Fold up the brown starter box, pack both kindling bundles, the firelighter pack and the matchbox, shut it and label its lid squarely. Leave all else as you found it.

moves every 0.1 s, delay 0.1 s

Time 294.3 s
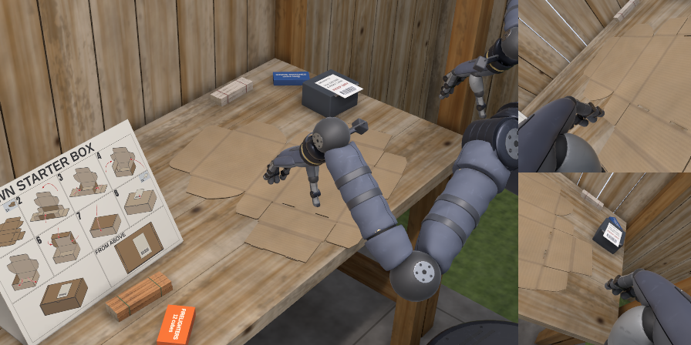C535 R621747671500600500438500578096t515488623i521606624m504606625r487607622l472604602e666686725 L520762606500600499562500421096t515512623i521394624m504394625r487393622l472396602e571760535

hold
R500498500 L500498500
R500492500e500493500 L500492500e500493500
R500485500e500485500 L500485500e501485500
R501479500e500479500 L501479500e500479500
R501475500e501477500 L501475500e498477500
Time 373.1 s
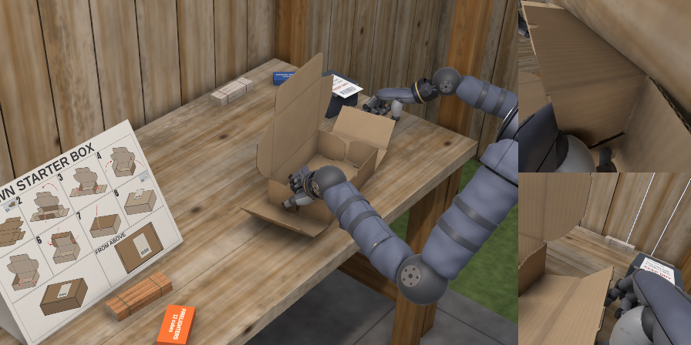C535 R574786708455587480421471554030t515516624i515577626m506544574r490540566l478539560e690767682 L514791631428564526452481414000t518465607i520451607m506454563r490457556l478458551e574759531

R483490484498489508500
R485487486502487508500
R488485486506486507500
R490486484508486506500
R490487482509486505500i500501499
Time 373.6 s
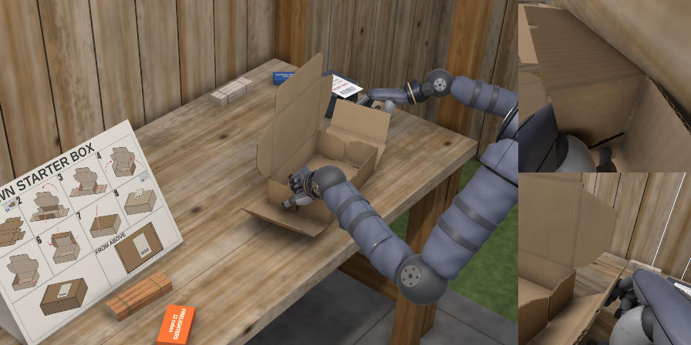C535 R566779699448580469416460536030t515516624i515577626m506544574r490540566l478539560e687764688 L514791631428564526452481414000t518465607i520451607m506454563r490457556l478458551e574759531

R489489479510485504500
R488491478509485503500
R489493479508484503500i501499500
R490494480507483502500
R490495482507483500500
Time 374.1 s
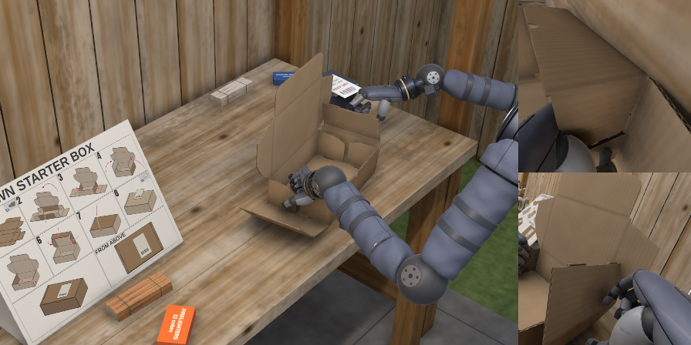C535 R561773689451581469414449504031t515516624i514579625m506544574r490540566l478539560e682759694 L514791631428564526452481414000t518465607i520451607m506454563r490457556l478458551e574759531

R491499485506483500500i501499501 L499507499
R492504488505482499500
R493507490505482499500
R493508491506482499500
R494509491506482498500
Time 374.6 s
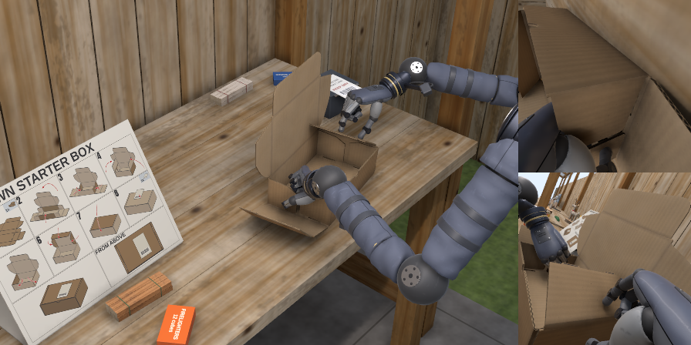C535 R557773681461585464418450471031t515516624i515578625m506544574r490540566l478539560e671755697 L514791631428564526453481414000t518465607i520451607m506454563r490457556l478458551e574759531

R495508491507482498500
R496508491508483498500i501498500
R496507492507484498500
R497505495504490498500
R499503499502497499500i501498500
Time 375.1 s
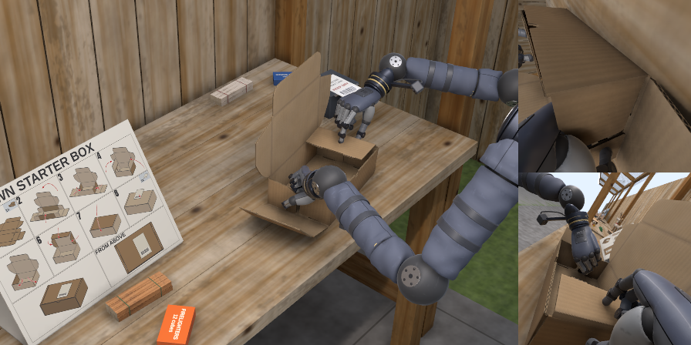C535 R555776677474590464432457440031t515516624i515578626m506544574r490540566l478539560e659750698 L514791631428564526453481414000t518465607i520451607m506454563r490457556l478458551e574759531

R500503500
Ri501498500
R499503500501500499500t500504500i500495500
R498504499504497498500t500507500i500491500
R497505497507495496500t501509499i501491499m500499499r500500499l501500499
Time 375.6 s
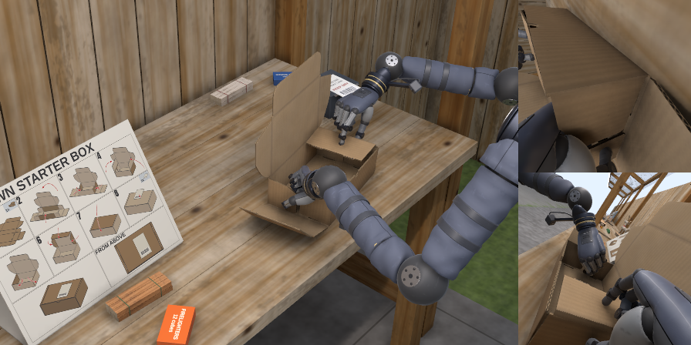C535 R555776676476590465434458437030t515516624i515578626m506544574r490540566l478539560e657749698 L514791631428564526453481414000t518465607i520451607m506454563r490457556l478458551e574759531

R496505496508494496500t501506499i501493499m500499498r500501498l501500498
R497505496509494496500t501508499i501492499m500500497
R497505497510494495500i500495499r500501498l500500498
R497506498510493495500
R497506498510493495500t499508499
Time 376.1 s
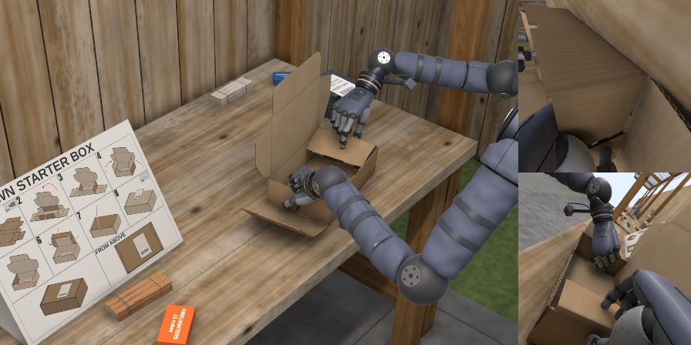C535 R555778675485596477439473425022t516521624i515571625m506544571r490541564l479539558e651744699 L514791631428564526453481414000t518465607i520451607m506454563r490457556l478458551e574759531

R497506499510494495500
R496506500509497495500
R496506500509499495500
R497506500510500494500
R497505500510501494500
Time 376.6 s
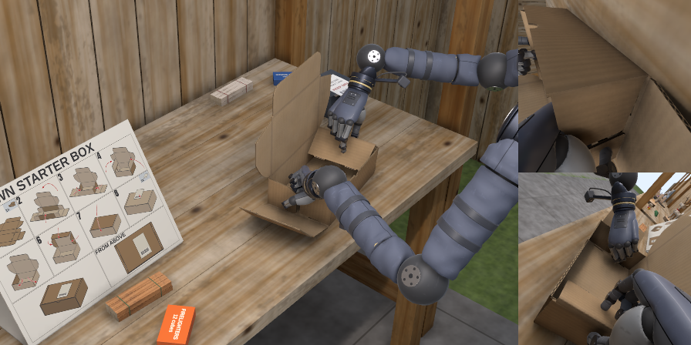C535 R554780676496600493445492417019t516523624i515569624m506544571r490541563l479539557e645739699 L514791631428564526453481414000t518465607i520451607m506454563r490457556l478458551e574759531

R497505501509501494500t499507499i501497500m500500499r500500499l500500499
R497505501507500495500
R499504502499500501500t499507499i500495500
R500503504490501507500t499509498i500495499
R501503505485501509500t500511498i500494499m500500499r500500499
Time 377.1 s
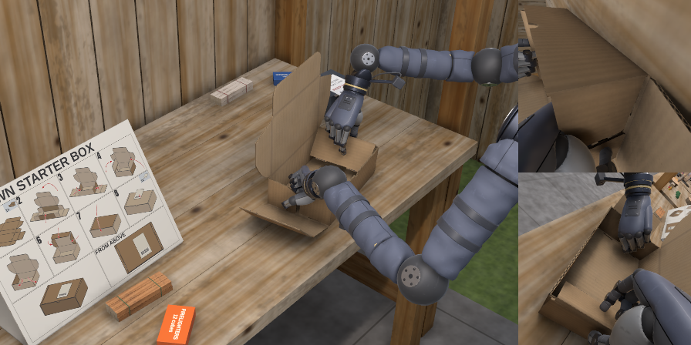C535 R554781676502600504445505416016t516525624i516567624m506544570r490541562l478540557e641737698 L514791631428564526453481414000t518465607i520451607m506454563r490457556l478458551e574759531

R501503505484501509500t501511498i501492499l500500499
R501504506484501510500t501511497i501491498m500500499r500500498
R501506506485501509500t501511497i501489497m500500498r500501498l500501498
R500510504490501506500t500512497i501488497
R499514501495500503500i501487497m500500497r500501498l501501498
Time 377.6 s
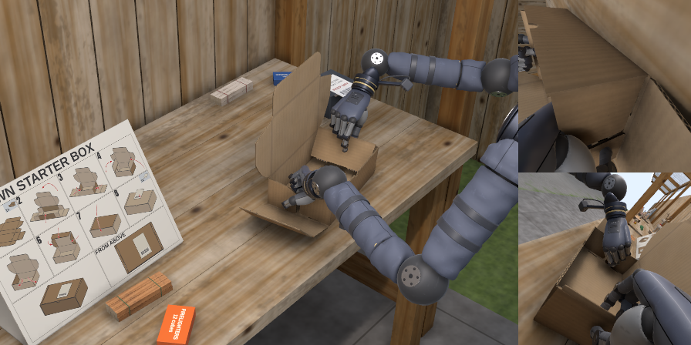C535 R555781678485596477447472420008t516532622i516565624m507544569r490541561l478540555e649744698 L514791631428564526453481414000t518465607i520451607m506454563r490457556l478458551e574759531

R499516500500500500500i501490497m500500497r500501497l501501498
R498519499503501497500t500507499i501494498m500500498
R498521499504501495500t500504499i500498499m500500498r499501498l500501498
R499522500505501495500t500502500i500501501m500499500
R499521500506501494500t500501500i500502501m500498503
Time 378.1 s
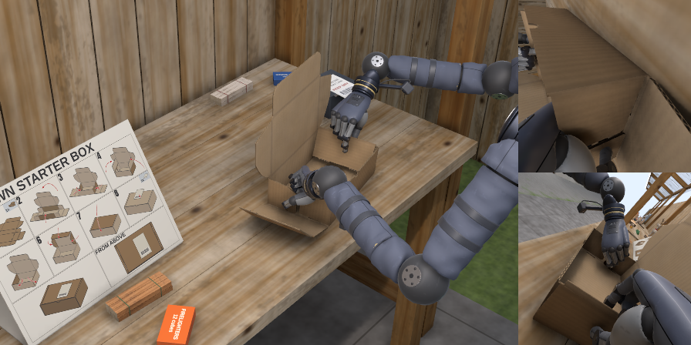C535 R555783678484596477448472420009t515530623i516561623m507547562r490542557l479541552e648744697 L514791631428564526453481414000t518465607i519450607m506454563r490457556l478458551e574759532

R500520500507501493500t500501500i500503501m500498505r500499501l500499501
R500519500507501493500t500501500i500503500m500498507r500499503l500499502
R499519499507501493500t500501500m500499509r500499504l501498503
R499518498507501493500t500499500m500499511r500499504l501499503
R500517499506500494500t500502500i500499500
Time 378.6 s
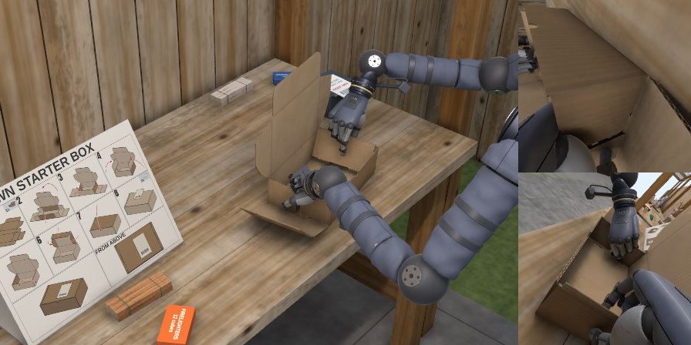C535 R554783677491599490445487417013t515527624i516566625m507544559r490542560l478541554e646742697 L514791631428564526453481414000t518465607i519450607m506454564r490457556l478458551e574759532

R501512500503500495500t500506499i500495500m499499509r500500501
R501507501500501497500t501510498i501492499m499500506r500501499l500501498
R502502503496501499500m500501504r500501497e504500503
R503499505494500501500t501508499i501495499m500501503
R502499505t501505499i500498499r500501498l500500498
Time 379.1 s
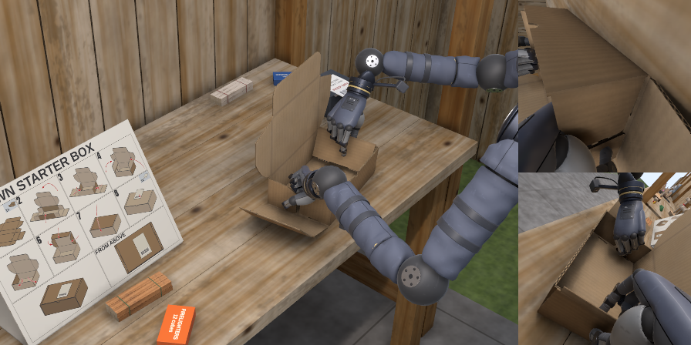C535 R554783677496600495445493417011t515528624i516563625m506544563r490542560l478541554e645740698 L514791631428564526452481414000t518464607i519450607m506454563r490457556l478458551e574760531

R501501504499501501500t500502500i499499500m500499502l501500500
Rt500499500i499499500m500499503r500500501l501500501
Rm500499504r500499503l501499502
R500502502499501500500t500501500i500496499m500499505r500499504l500499503
R500503502498501500500t501512497i502486496m500500504r500499502
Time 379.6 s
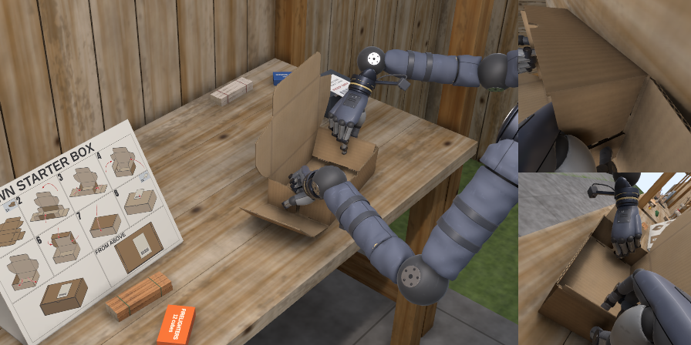C535 R555782678494599492446490417011t515530624i515566626m507544566r490542559l479541554e646740699 L514791631428564526453481414000t518464607i519450607m506454563r490457556l478458551e574759531

R500505502497501501500t502524491i504475490m500500502r500500499l500501500
Rt503530486i506468485m500501499r500500497l500501498
R500505502499501500500t504529486m500501498l501501498
R500504502499501500500t504530486i506471486m500500497r500501497l500501498
R500503502498500501500t504529487m500500498l500501498
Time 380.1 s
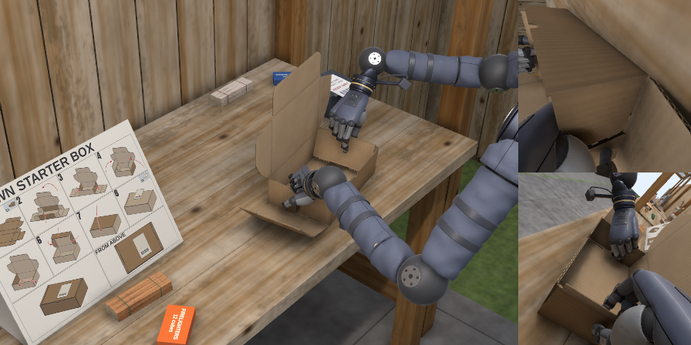C535 R555782678492599489445486417004t515534623i516562624m507545566r490541559l478541554e647741699 L514791631428564526452481414000t518464607i519450607m506454563r490457556l478458551e574759531

R500502502497500501500m500500498r500501498
Rr500501498l500500498
R500501501499501500500
R500502501
R499505501
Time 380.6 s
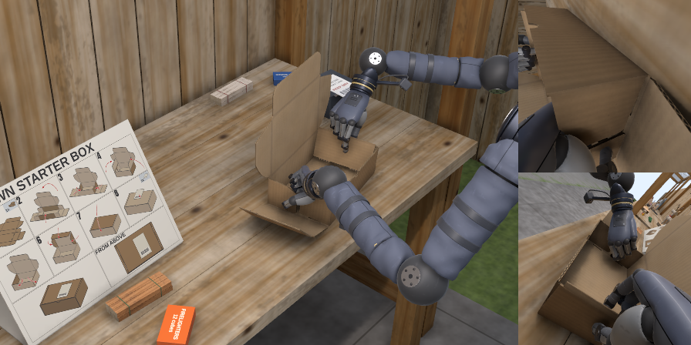C535 R555782679491599486446483418003t515536623i515562624m507545563r490543556l478542551e648742699 L514791631428564526453481414000t518464607i520450607m506454563r490457556l478458551e574759531

R499509501501500499500
R499513501502500499500
R499516501502500498500
R500518501502500498500
R500519501502501497500
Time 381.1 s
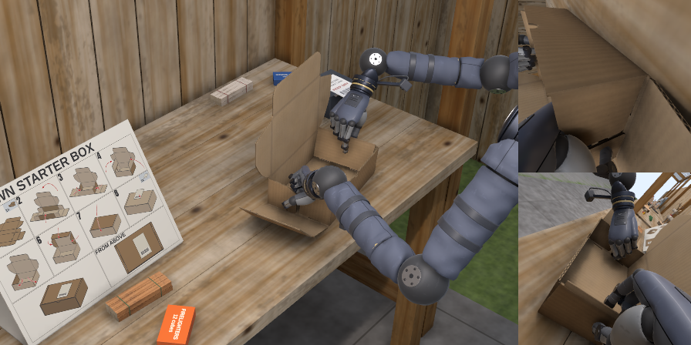C535 R555783679491599487446484418003t516536622i515562624m507546562r490543556l478541551e647741698 L514791631428564526453481414000t518464607i519450607m506454563r490457556l478458551e574759532

hold
hold
R500513501500500498500t502522491i504476490
R500508501t501509497i502490497m500500501
R500505501499500499500t500499500i499500500
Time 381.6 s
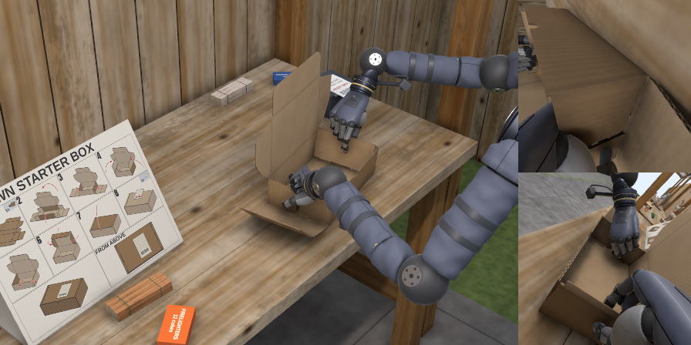C535 R555783679492599490445487417003t516536622i518562624m507546562r490543556l478541551e647741699 L514791631428564526453481414000t518464607i519450607m506454563r490457556l478458551e574759532

R501502500498500500500t499499500i494501500
R500500501
R498499501i499498499
R498499501t501500500
R499499501i499497499
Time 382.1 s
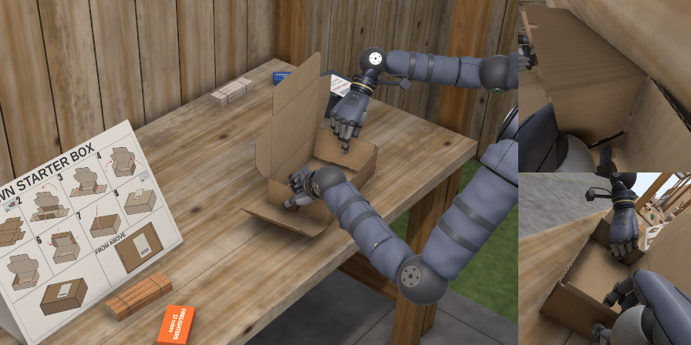C535 R556782679492599488445486417007t515534623i516565625m507546562r490543556l478541551e647741699 L514791631428564526453481414000t518464607i519450607m506454563r490457556l478458551e574760531

hold
R499500501t500499501i500499500m499497512r500497510l501498508
Rt500503500i501494499m500497510r500497508l501498507
Rt500506499i501491498m500499504r500499503l501499503
Ri501492498m500501497
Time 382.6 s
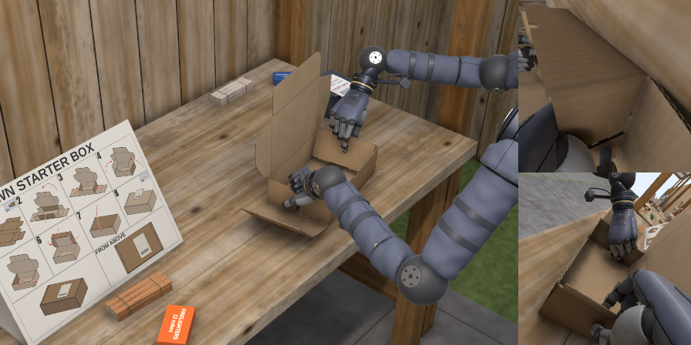C535 R555781679492599488445486418007t516533623i515566625m506543569r490540563l479539557e647741699 L514791631428564526453481414000t518464607i519450607m506454563r490457556l478458551e574759531

R499503500499500500500t500502499i501495498m500500498r500500498
R498504499497500501500t500496501i500499500m500500502r500500502l500500501
R498503499495500503500t499491501i499503500l500500503
R498502499493500504500t499491501i499504501r500500502
R499503500492500504500t499493501i499504501m499500503r500500502
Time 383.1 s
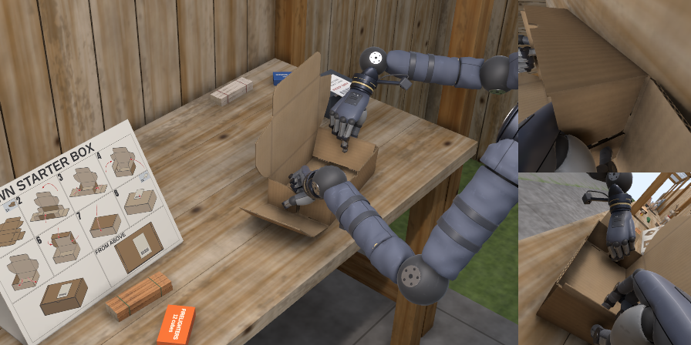C535 R555781678490598484446481418009t515531624i515565625m507543568r490541563l479540557e648742698 L514791631428564526453481414000t518464607i519450607m506454563r490457556l478458551e574759531

R500504500492500504500t500497500m499500504r500500502l500500501
R500508501494500504500i500501500m499500505
R500513501496500502500m500501506r500500502l500499501
R500517500500500499500m500501507
R499520499503500497500i500499499m500501508
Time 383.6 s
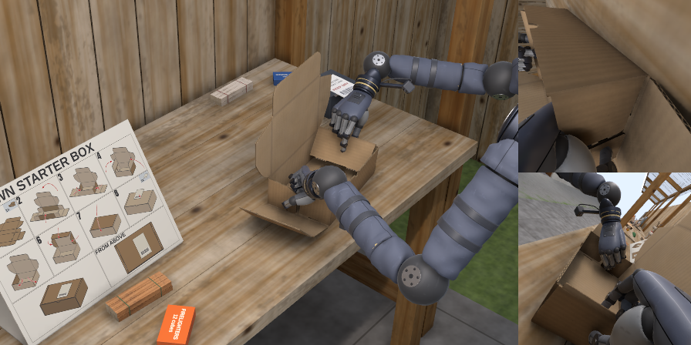C535 R555781678481594473448467421018t515525624i515571626m506543569r490541565l478539559e650745697 L514791631428564526453481414000t518464607i519450607m506454563r490457556l478458551e574759532

R499522499504500495500i500498500m500501509
R499523499505500494500m500501510
R499523499506500493500i500497500m500500512
R499523499507500492500m499500513
R499522498507500491500m499501515 Lt504478484
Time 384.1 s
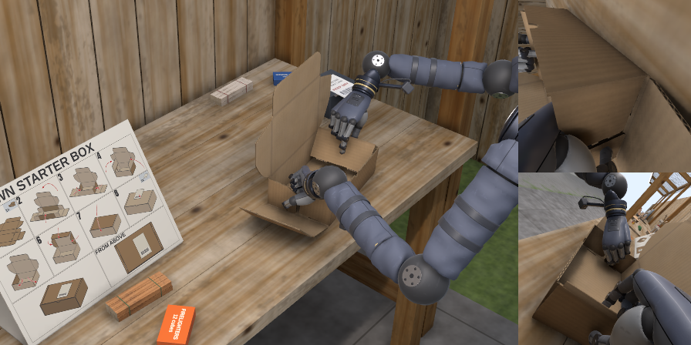C535 R555782678484597481446476419018t515525624i515570626m507544566r490540566l478539559e648744697 L514791631427564526453481414000t518464607i519450607m506454564r490457556l478458551e574759532

R499522498507500491500m499501516
R498522497507500492500i500498500m499502517
R498521497506500492500i500498500m499502518r499500500
R499517498m499503519e494497499
R501512500501499496500m499504520
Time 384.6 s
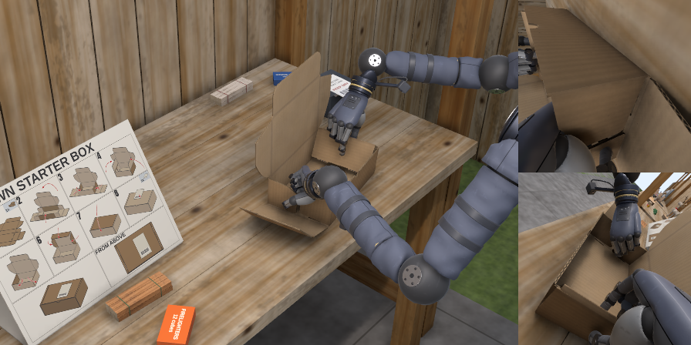C535 R554783678493600495444492417015t515525624i515568625m506542566r490540566l478539559e645741698 L514791631427564526453481414000t518464607i519450607m506454564r490457556l478458551e574759532

R502508502498499498500i500501500m499505520
R503505503496500499500m499507519
R502506503496500499500
Rm500506514
Rm500504511
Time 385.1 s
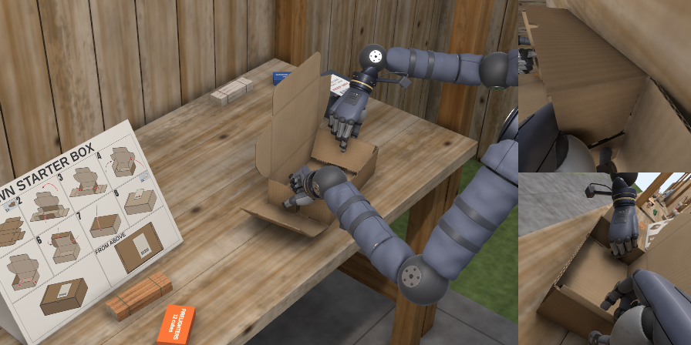C535 R555780679493599492445489417017t515525624i515570626m505544580r490540566l478539559e646740700 L514791631428564526453481414000t518464607i519450607m506454564r490457556l478458551e574760531

Ri500498499m500500499
R500505501m500498495
R500506501498500500500t500504501i500499500m501497490
R500505501497500501500i500501500m501496490
R501504502497500501500t501504500
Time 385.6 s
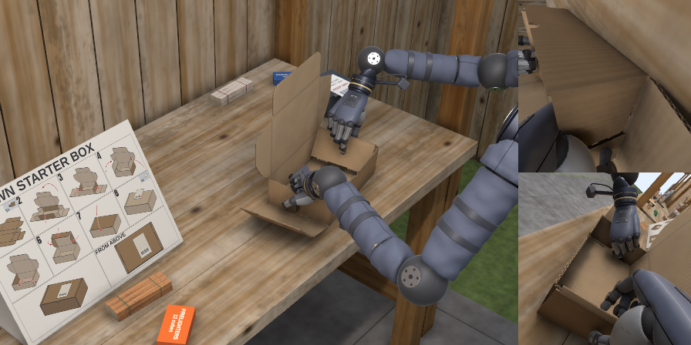C535 R555782678493599491445489417018t515525624i515569625m506546582r490540566l478539559e646740699 L514791631428564526453481414000t518464607i519450607m506454563r490457556l478458551e574760531

Rt500506500
R502503503499500500500t501510497i501490498m500498496r500500499
R502502504499500501500t502523492i503477493r500500497l501501498
R502502504498500501500t504534485i505466487m500498496
R501501504497501501500t505534485m500498496r500500497l501501497
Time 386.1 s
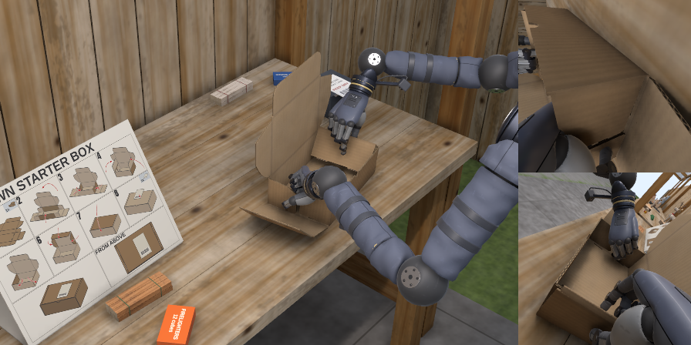C535 R555782678492599488446485417012t515529624i516567624m506546577r490540565l478539559e647741699 L514791631428564526452481414000t518464607i519450607m506454563r490457556l478458551e574760531

Rt505535484i504477490m500498495r500500497
Rt505535484i503480491l501500498
R501503503499500500500m500498495r500500497l500500498
R501507503500500500500l500500498
R500511503500501499500t505533485m500498495r500501497l500500498
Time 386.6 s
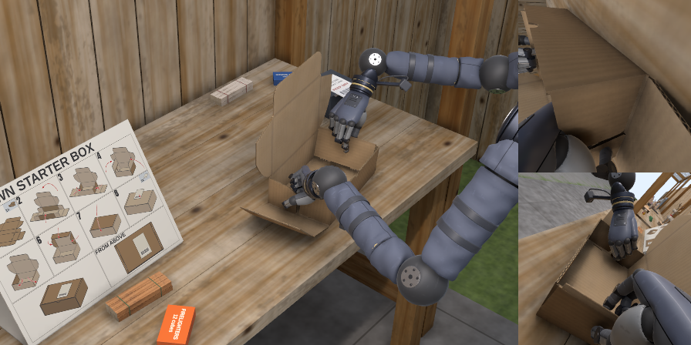C535 R555783678491599487446484417007t515532624i516559623m506549575r490540561l479540555e647741699 L514791631428564526452481414000t518464607i519450607m506454563r490457556l478458551e574760531

R500514503500501499500
R500516503501501499500m500498495r500501497l500501498
R500517503501501498500i504477489
hold
Rt504531486m501498495r500501499l500501499
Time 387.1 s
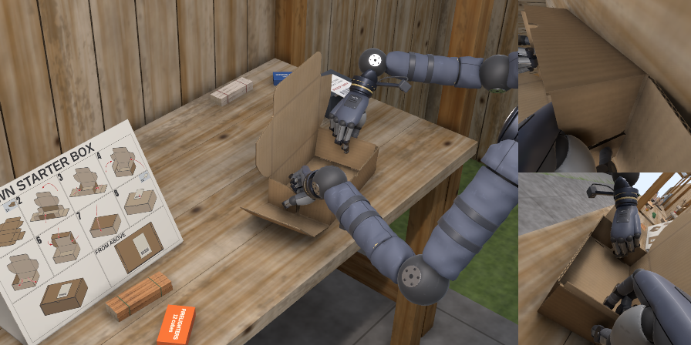C535 R555783678492599491445488417007t515533623i517558623m506551573r490541557l478541552e646741698 L514791631428564526452481414000t518464607i519450607m506454563r490457556l478458551e574759532

hold
hold
R501511502t502522491i502484493m500498497
R501506502t500507498i500495498m500499499
R501503502498500500500t500499500i500501500m500500501
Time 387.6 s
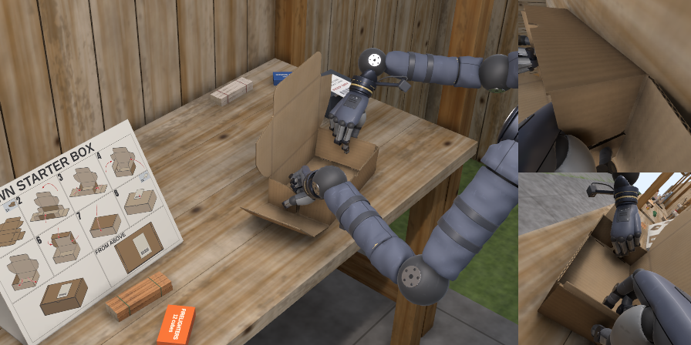C535 R555783678493599491445488417007t515533623i517558623m506552572r490542556l478542551e646741699 L514791631428564526452481414000t518464607i519450607m506454563r490457556l478458551e574760532

R500500502497500501500
R500498502
R500497501t500500501i498506502m500492501r500498510l501497508
Rt501504500i499501501r500498509
R499499501t501509498i500494499m500495498r500499505l501499504
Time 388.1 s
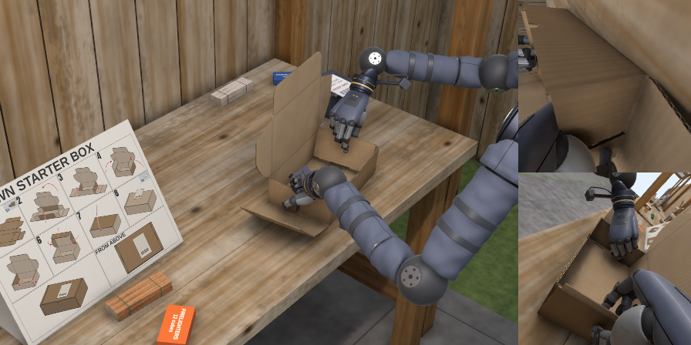C535 R555782678492599488445486417012t515530624i516565625m506548575r490540561l478540555e647741699 L514791631428564526452481414000t518464607i519450607m506454563r490457556l478458551e574760531

Rt501512497i501489497m500499496r500500497l501501498
Rt501509497i501493498r500500497
Rt500508498i500496499r500500497l501501498
Rt500505499i500498500m500500497r500501497l500500498
Rt500506499i500497500r500501498l500501498
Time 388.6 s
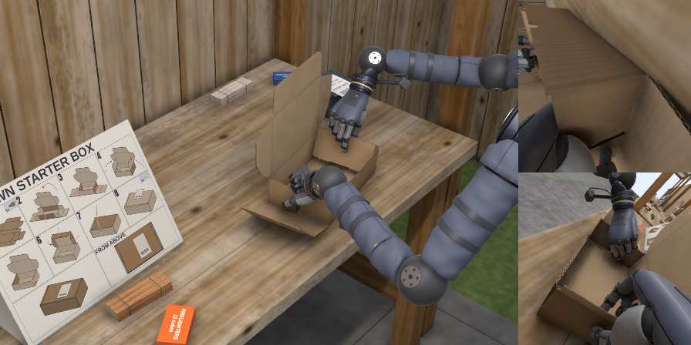C535 R555782678492599488445486417010t515531624i516564624m506548573r490540561l479540555e647741699 L514791631428564526452481414000t518464607i519450607m506454563r490457556l478458551e574760531

R500502502t501511497i501492498r500501498
R499504501i502490497m500500498r500501498l500501498
R499505501t501512497i502489497m500500498
R499505502i501491497r500501498l500501498
R500506502m500499498
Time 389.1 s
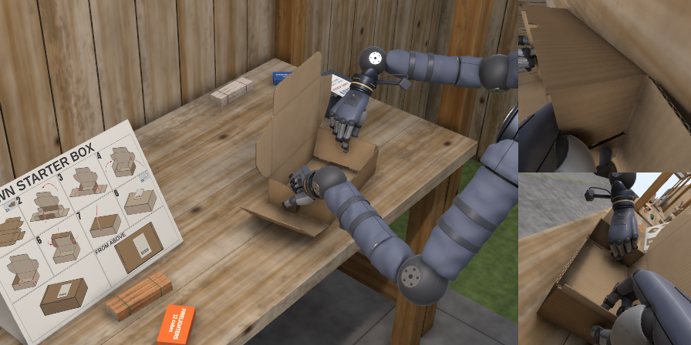C535 R555782678492599488445486417009t515532624i516562624m506550569r490542558l479541552e647741699 L514791631428564526452481414000t518464607i519450607m506454563r490457556l478458551e574760531

Rt500511497
R500507502r499501499
hold
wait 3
R499511501t500508498i501493498m500498499
R499515500
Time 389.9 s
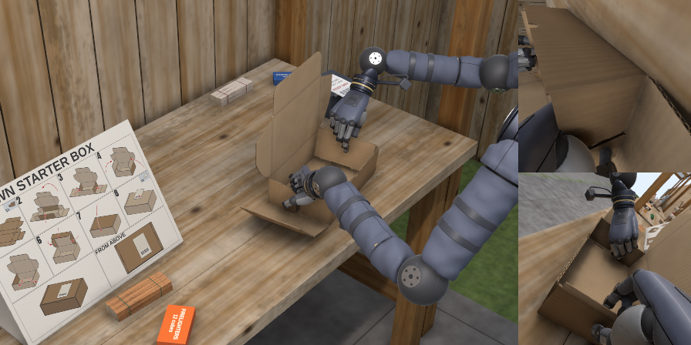C535 R555782679492599489445486417007t515534624i516562624m506550567r490543556l478542551e647741699 L514791631428564526452481414000t518464607i519450607m506454563r490457556l478458551e574760531

R500518501i501495499
R500521502t501510497i500497499m500498500
R501523502500500498500i500498500m500498500
R501526502501500497500t501511497m500498500
R501527502502501496500m500497500
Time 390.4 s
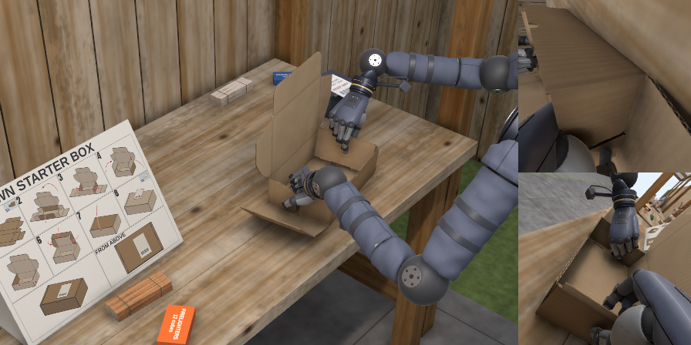C535 R555783678490599490446486417009t515530625i516559623m506549564r490543556l478542551e647741698 L514791631428564526452481414000t518464607i519450608m506454564r490457556l478458551e574759532

R502528503502501495500m500497500
R502527503502501495500
R503526504502501495500i500499499 Lt504478484i503514491
hold
R503524505498500497500
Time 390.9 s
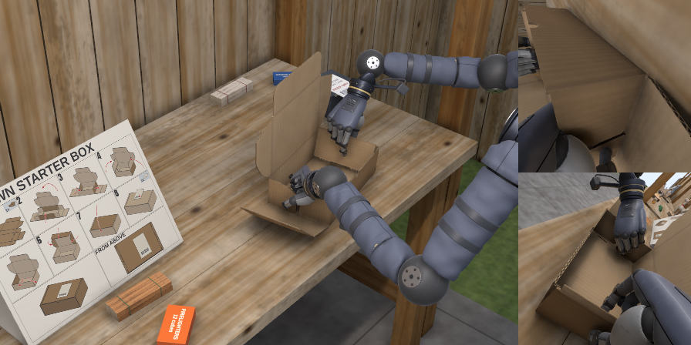C535 R554784677494600498445495417011t515527625i516559624m506546560r490543556l478542551e645740698 L514791631428564526452481414000t518464607i519450608m506454564r490457556l478458551e574760532

hold
hold
Rt501518496i500495499
R503524504t503529491i503485495m500499505r500500501l500499501
Rt505540484i505475489
